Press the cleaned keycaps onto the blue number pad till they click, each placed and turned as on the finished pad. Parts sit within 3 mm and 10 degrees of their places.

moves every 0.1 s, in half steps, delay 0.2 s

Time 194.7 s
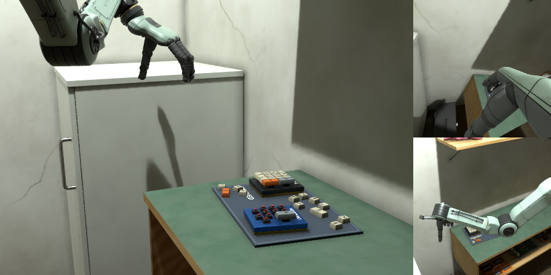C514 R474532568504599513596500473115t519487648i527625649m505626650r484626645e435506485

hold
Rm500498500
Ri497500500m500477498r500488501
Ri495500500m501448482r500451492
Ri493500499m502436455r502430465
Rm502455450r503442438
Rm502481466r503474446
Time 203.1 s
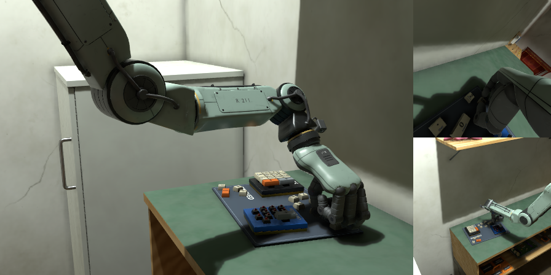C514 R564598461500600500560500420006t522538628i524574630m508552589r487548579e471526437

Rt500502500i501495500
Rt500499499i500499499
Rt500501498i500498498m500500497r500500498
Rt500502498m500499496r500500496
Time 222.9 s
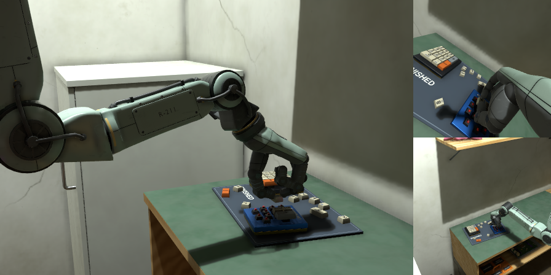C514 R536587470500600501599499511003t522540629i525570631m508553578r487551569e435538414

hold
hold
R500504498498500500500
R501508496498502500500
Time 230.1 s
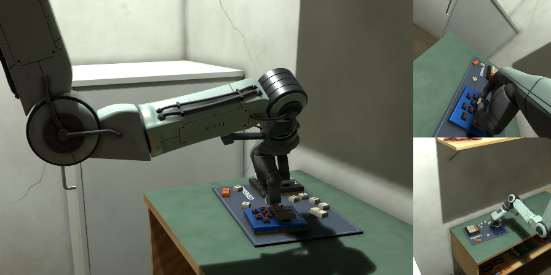C514 R532587469512599501489500599004t522538629i525569631m508553579r487550570e451536416

hold
R500500500500500502500
hold
R500502500
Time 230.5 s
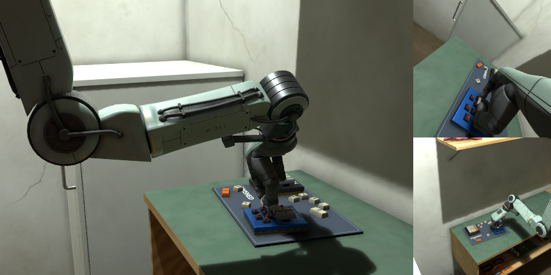C514 R531588469512599502487500599004t522538629i525569631m508553579r487550570e451536416

R500504500
R498508500
R498512500
R500512500
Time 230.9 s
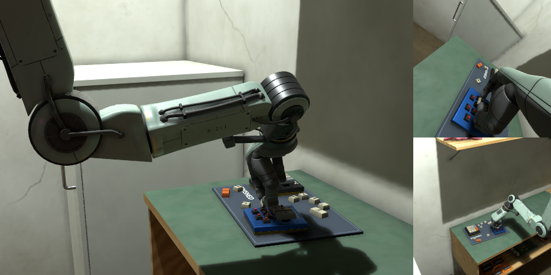C514 R531589469511599502487500599004t522538629i525569631m508553579r487550570e451536416

R502510500
R502506500
hold
hold
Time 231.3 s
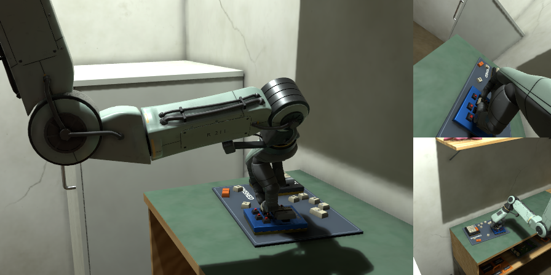C514 R531591469511599502487500599004t522538629i525569631m508553579r487550570e451536416

Ri500497498m500501499
Rt500501499i500499499
Rt500499500i500501500m500499500
Rm500499501
Rt500499500i500501500
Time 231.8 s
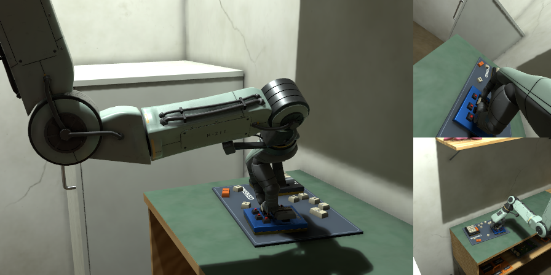C514 R531591469511599502487500599005t522538629i524569631m508554578r487550570e451536416

Rt500497500i499505500m500500503r500499503
Rt500497500i499506500m500500507r500499506
Rt500498500m500500507r500499507
Rt500501500m500500507r500499506
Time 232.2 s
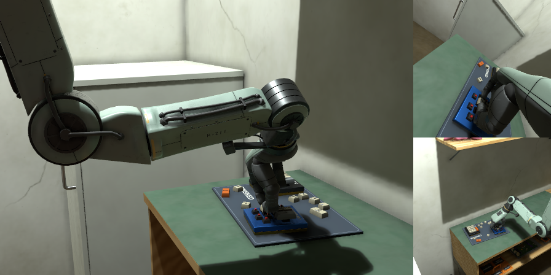C514 R531591469511599502487500599009t522535628i524574631m508552582r487549573e451536416

Ri500501500r500499504
R500498500
R497492503500496500500r500500501
R495484511500490502500m500500501
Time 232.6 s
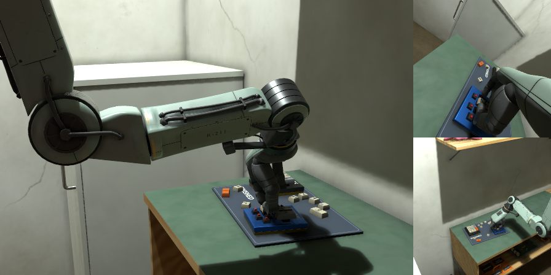C514 R531591469511599502487500599009t522536629i523576631m508552588r487548579e451536416

R492476527499474504500
R488472544497456505500
R484482558496444509500
R482498568495436511500
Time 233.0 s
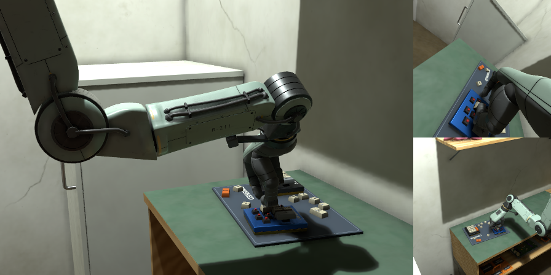C514 R529587473509600503472500596009t522536629i523577631m508552589r487548579e458534420

R481518563494440509500
R483534554494448507500
R487536536497464505500
R493528519500482502500
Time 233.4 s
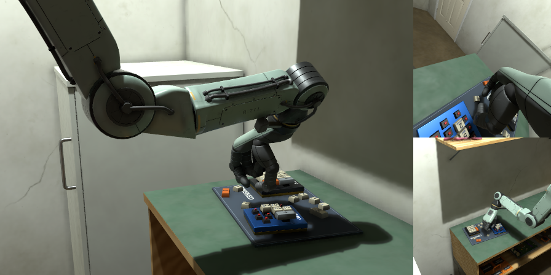C514 R525590488501600500429501571009t522536629i523577631m508552589r487548579e473526432

R498516508500494500500
hold
hold
hold
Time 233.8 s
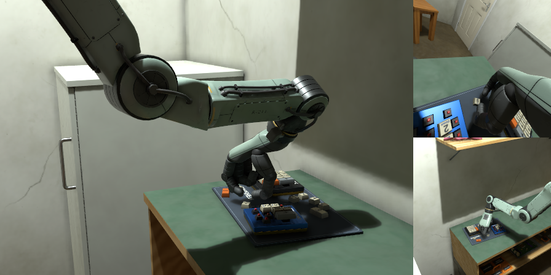C514 R524594491500600500423500564009t522536629i523577631m508552589r487548579e476524436

R495508497
R489514495
R491516496
R496514499
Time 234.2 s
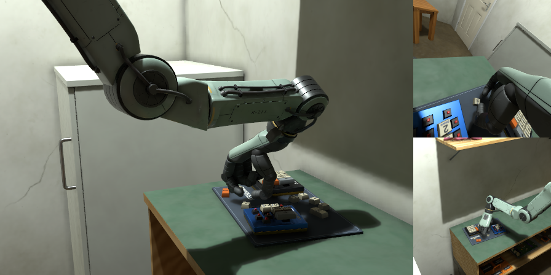C514 R523595491500600500424500565009t522536629i523577631m508552589r487548579e475524435

R500510500
R500506500
hold
hold
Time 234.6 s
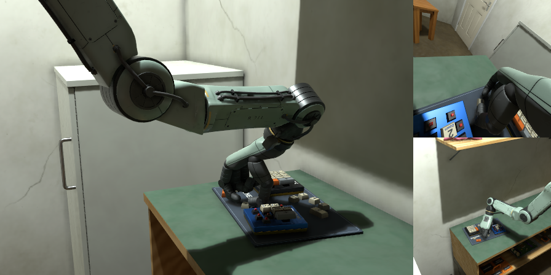C514 R522598490500600500424500565009t522536629i523577631m508552589r487548579e475524435

Rt500501500i500498500
Rt500504500i500495500
Rt500504500i501495500
Ri501495500
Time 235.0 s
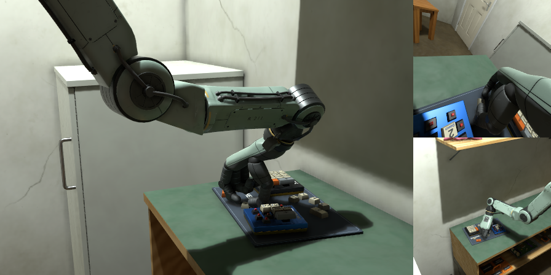C514 R522598490500600500424500565005t522538629i524573631m508552589r487548579e475524435

Rt500502500i501495500
Ri500495500
Rt500499499i500498498
Rt501501498i501497497m500500497r500501497
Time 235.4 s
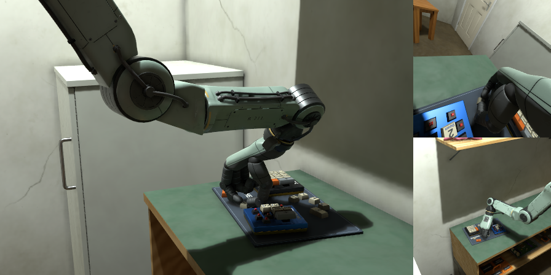C514 R522598490500600500424500565003t522539629i524570632m508552589r487548579e475524435

Rm500499496r500500496
Rt500505498i500496499
Rt500505499m500500496r500500497
Rm500500496r500500497
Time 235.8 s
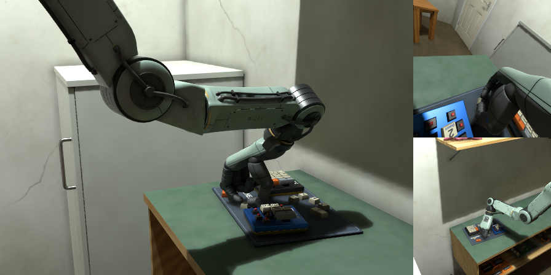C514 R522598490500600500424500565003t523538628i525569630m508551586r487548576e475524435

Rm500500496r500500497
R502500500m500500496r500501497
R502492499500504500500
R503480497500514500500
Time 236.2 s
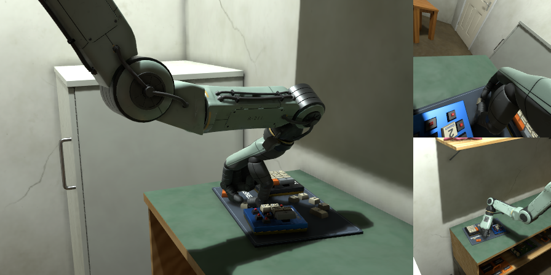C514 R522598490500600500424500565003t522539629i524569631m508552581r487549572e475524435

R509468490500532500500i501496498m500501498r500501498
R514460483500552500500
R517458479502568500500
R520464478502576500500
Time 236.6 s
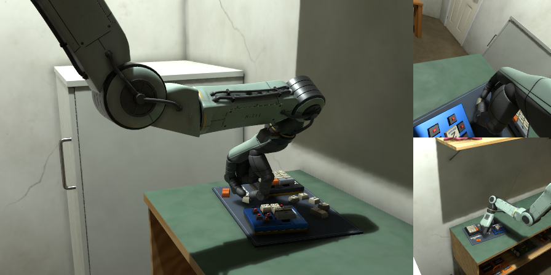C514 R524591488500600500442500581003t522539629i524569631m508553578r487550570e469528430

R520478476500578500500
R520490476500580500500
R522498476500580500500
R522500476500580500500
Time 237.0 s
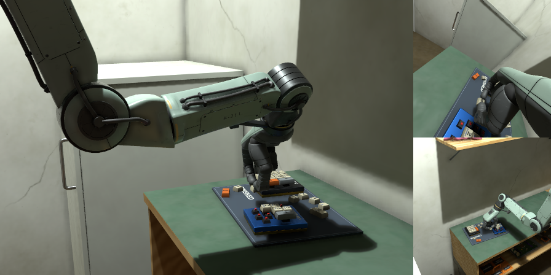C514 R529585482499600500505500600003t522539629i525569631m508553578r487550569e456534421

R520500478500576498500
R519502480499570498500
R517502481499566498500
R517502481499564498500
